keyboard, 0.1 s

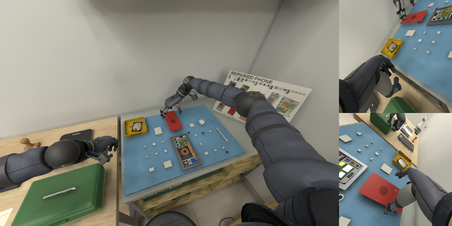R 15 492 517, -1 100 -1, -95 -1 -31, 96, tips 15 -12 123, 24 106 124, 7 106 125, -10 40 66, -22 40 59. L -258 490 254, 0 100 0, -20 0 -98, 6, tips 18 -32 106, 18 -61 108, 7 -43 74, -10 -40 66, -21 -39 59. Base. Camera 1458, 0 68 73, 100 0 0

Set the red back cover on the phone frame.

R> f1 thumb 0 1 0
